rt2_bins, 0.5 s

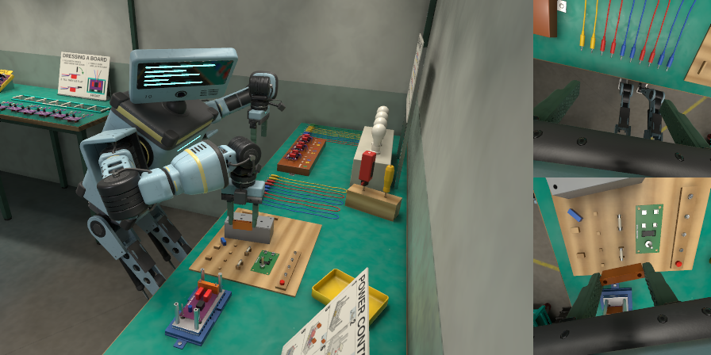R 495 -294 150, 0 0 -100, 99 17 0, 55. L 364 208 211, 1 1 -100, 0 -100 -1, 110. Base. Camera 828 -1160 732, -27 86 -43, 95 31 4

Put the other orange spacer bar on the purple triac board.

0 118 36 121 129 128 113 145 128 128 128 128 128 128 0 128 128 128
